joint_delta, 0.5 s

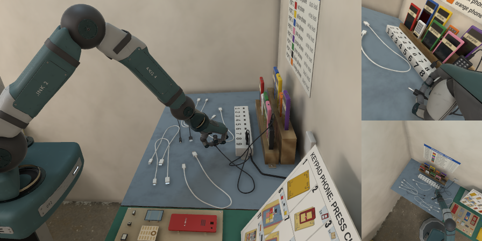R joints -37 42 105 -5 16, 524 383 35, -7 16 -98, 91 41 0, 1, tips 18 35 106, 19 56 108, 7 45 64. Torso joints 624. Base. Camera 601 -485 606, -19 87 -46, 98 16 -11

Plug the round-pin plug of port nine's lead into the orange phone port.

R502488458488363499t501509496i502491495m500500499 B500500500
